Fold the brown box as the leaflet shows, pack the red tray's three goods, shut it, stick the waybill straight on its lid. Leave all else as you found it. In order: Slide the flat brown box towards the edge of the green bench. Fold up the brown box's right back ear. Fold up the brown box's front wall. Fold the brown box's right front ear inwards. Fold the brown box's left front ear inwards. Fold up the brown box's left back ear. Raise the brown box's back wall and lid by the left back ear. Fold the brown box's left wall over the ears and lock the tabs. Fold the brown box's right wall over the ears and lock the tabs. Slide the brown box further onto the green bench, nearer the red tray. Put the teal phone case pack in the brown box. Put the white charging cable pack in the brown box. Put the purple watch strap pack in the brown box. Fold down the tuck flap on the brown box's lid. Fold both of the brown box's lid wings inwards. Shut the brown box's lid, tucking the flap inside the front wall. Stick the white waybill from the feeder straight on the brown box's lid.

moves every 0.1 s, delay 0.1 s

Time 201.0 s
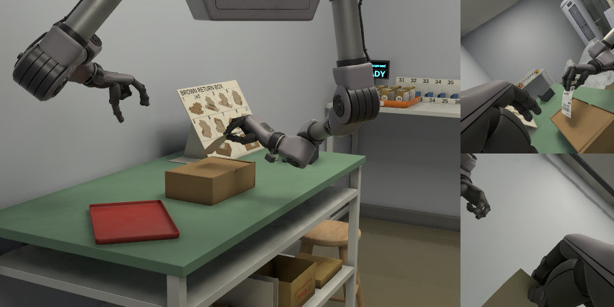C512 R499582732419534547471406518000t515543623i521553625m505553624r488543556l472541551e576547646 L434559700530591530437542435072t515497625i524409626m505409625r489460566l473462560e406525590

hold
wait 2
Lt509496501i501495499m500498500
Lt536477498i502478494m500486501r500501510l500501502
Lt554451484i504465486m500467497r500486540l500498519
Lt546430465i504461480m500448483r496439552l494469542
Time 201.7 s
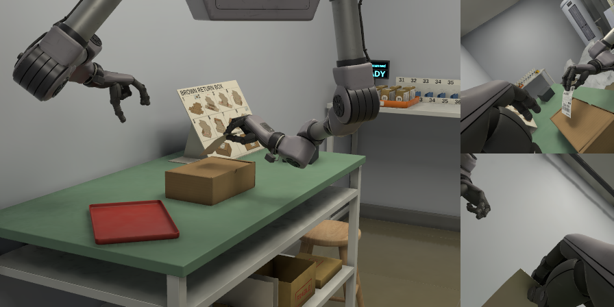C512 R499582731419534547471406518000t515543623i521553625m505553624r488543556l472541551e576547646 L434559699529591530437542435072t539485625i526395623m505400626r489461573l473463561e406525590

Lt509424454i503473482m500459481r492404526l486431534
Lt485444464i502486488m500474481r492411490l483420504
Li501494494m500489490
Lt489491495i501494494
Lt495497499m500497498r500496495l499494494
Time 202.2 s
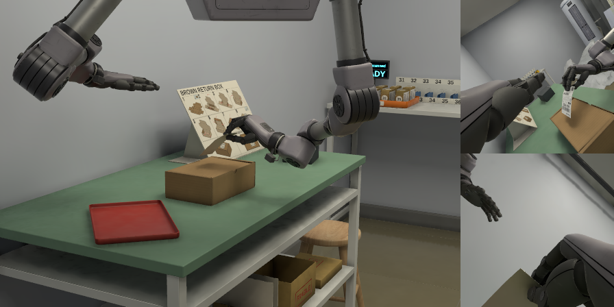C512 R499582731419534547471406518000t515543623i521553625m505553624r488543556l472541551e576547646 L434559699529591530437542435029t559398575i530360601m505348603r480358600l456381589e406525590

R493507508 L505513504500501500500
R484516518 L513530509500503500500r500499499
R484521520501500500500 L520541514500504500500t501500500m500499498
R492521511 L522543514500504501500
R500520501500500499500 L522544512499504501500
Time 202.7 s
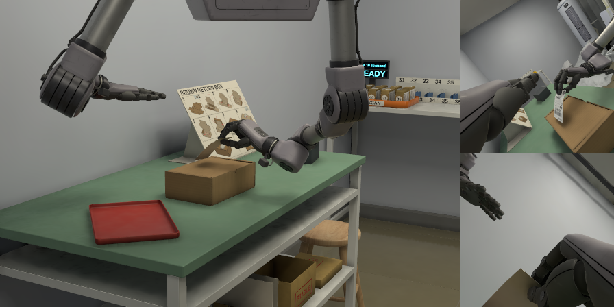C512 R494588737419534548471406517000t515543623i521553625m505553624r488543556l472541551e569548656 L439571703531591529434542438030t557397574i530356597m505347603r480355597l456378585e426540599

R506518497499500498500 L522545512499504501500t499500500m500499498
R508516496 L521544513500504501500t498499500m500498497
R508514496499500498500 L521543513500504501500
R507513495 L520543513500504500500t499500500m500497497
R507513495499500498500 L520544513499504500500
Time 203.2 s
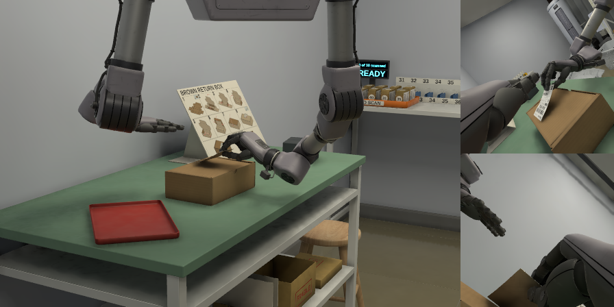C512 R497597736420536547469407518000t515543623i521553625m505553624r488543556l472541551e569548659 L450594710532591526429541442029t556396574i530356597m505349605r480355598l456378585e445547613

R505509497499500499500 L515531509t499500500m500497496
L507513504500501501500m500498497
Lm500500499
Lm500501501
Lt501500500
